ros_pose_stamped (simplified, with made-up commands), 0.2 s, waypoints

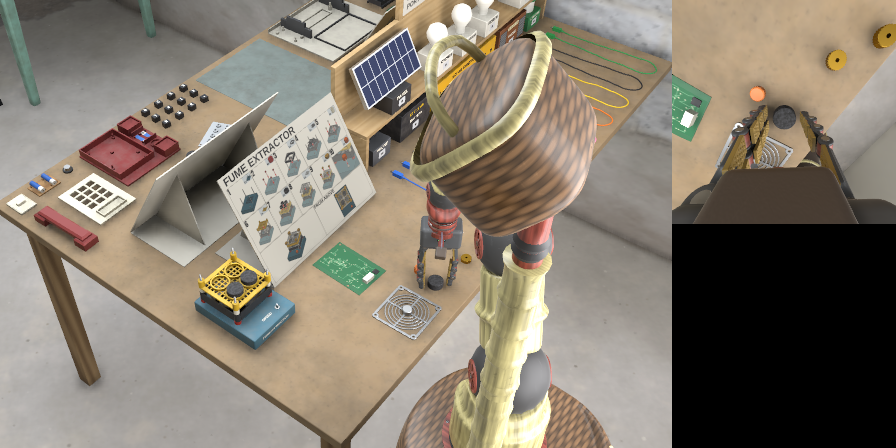R 411 -400 829, 0 0 -100, -82 -58 0, 52. Base. Camera -253 782 2323, 45 -55 -70, -77 -63 0
pose: {position: {x: 0.4109, y: -0.3996, z: 0.8291}, orientation: {x: 0.887, y: -0.461, z: 0.000, w: 0.001}}
gripper: {position: 0.0518}
base: {forward: 0.0000, left: 0.0000, turn_left: 0.000}

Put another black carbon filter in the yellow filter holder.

gripper: {position: 0.0248}
base: {forward: 0.0000, left: -0.0002, turn_left: 0.000}
